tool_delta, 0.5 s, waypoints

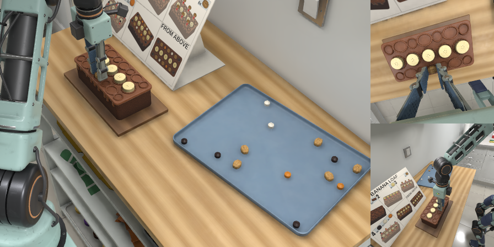R -227 959 1114, 0 100 0, 60 0 -80, 24. Base. Camera 1066, 0 72 69, 100 0 0

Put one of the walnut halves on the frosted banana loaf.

R500500502500500501515 B500501500
